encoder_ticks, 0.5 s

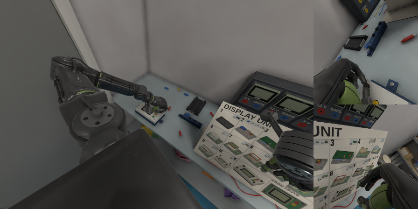R joints 109 23 -107 124 75 -100 139, 403 -101 202, 0 0 -100, 76 -65 0, 19, tips 15 30 124, 24 64 125, 6 64 125, -10 41 66, -22 39 59. L joints 80 98 -116 121 57 -20 17, 344 387 37, 5 0 -100, -93 36 -4, 2, tips 17 -35 105, 18 -58 108, 6 -44 64, -10 -43 56, -22 -42 51. Torso joints 430. Base. Head 53 49. Camera 68 65 597, 39 53 -75, 80 -60 0
3292,2314,827,3457,2903,908,3624,19,15,30,124,24,64,125,6,64,125,-10,41,66,-22,39,59,2957,3162,733,3420,2699,1816,2246,2,17,-35,105,18,-58,108,6,-44,64,-10,-43,56,-22,-42,51,430,0,0,2048,2655,2601

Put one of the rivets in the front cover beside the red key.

3292,2314,827,3456,2903,908,3624,18,15,30,124,24,64,126,6,64,125,-10,40,66,-21,39,59,2956,3161,731,3418,2696,1820,2248,10,17,-29,106,18,-63,108,6,-44,64,-10,-43,58,-22,-41,52,430,0,0,2048,2654,2601
